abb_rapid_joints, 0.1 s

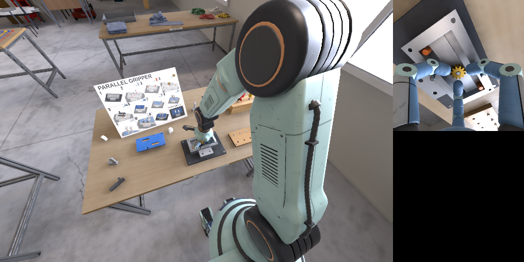R joints -6 19 127 -4 20 69, 385 37 35, 10 0 -100, 50 -87 5, 28, tips 0 -23 132, 20 10 133, -19 10 133. Torso joints 278. Base. Camera 41 187 658, 55 -19 -81, -32 -95 0
MoveAbsJ [-5.7,19.2,127.5,-4.0,20.1,69.4], vmax, fine, tool0;
g_MoveTo 28.1;
Set_thumb [0.0,-22.7,132.1];
Set_index [19.8,10.3,132.8];
Set_middle [-18.6,9.9,132.6];
Set_torso [277.8];
Set_base [0.0,0.0,0.0];

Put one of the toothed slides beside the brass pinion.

MoveAbsJ [-5.7,17.7,127.4,-3.7,21.7,69.1], vmax, fine, tool0;
g_MoveTo 28.9;
Set_thumb [0.0,-22.2,132.0];
Set_index [19.7,10.1,132.9];
Set_middle [-19.5,10.3,132.5];
Set_base [-0.1,0.2,0.0];
